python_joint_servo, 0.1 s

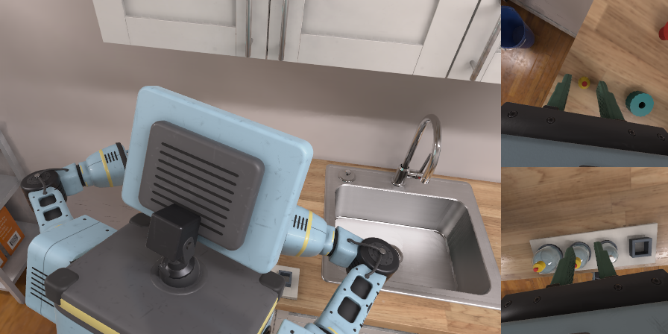R joints 100 16 -80 123 -106 99 82, 356 5 111, 21 10 -97, 38 -93 -1, 31. L joints 81 67 -69 105 -119 82 71, 507 423 24, 27 17 -95, 54 -84 1, 41. Torso joints 468. Base. Camera -195 -261 1040, 64 31 -70, 45 -89 2
right.servo_j([1.747, 0.272, -1.389, 2.142, -1.850, 1.728, 1.427])
right.gripper.move(0.031)
left.servo_j([1.412, 1.162, -1.199, 1.832, -2.076, 1.430, 1.236])
left.gripper.move(0.041)
torso.move(0.468)
base.move(0.000, 0.000, 0.000)

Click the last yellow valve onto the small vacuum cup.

right.servo_j([1.758, 0.289, -1.386, 2.031, -1.789, 1.733, 1.461])
left.servo_j([1.400, 1.155, -1.208, 1.821, -2.098, 1.412, 1.231])
left.gripper.move(0.009)
